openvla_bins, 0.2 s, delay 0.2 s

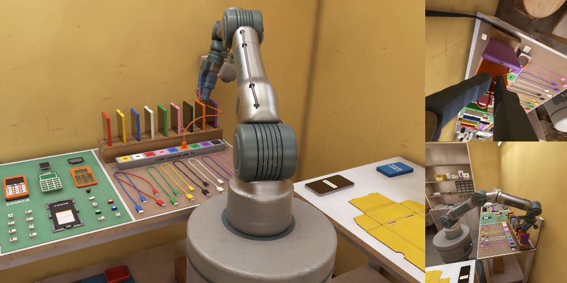R -32 -164 1531, -29 94 16, 56 30 -77, 10. Base. Camera 622, 3 -92 -39

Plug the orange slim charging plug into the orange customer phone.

128 130 129 129 128 128 2 128 128 128
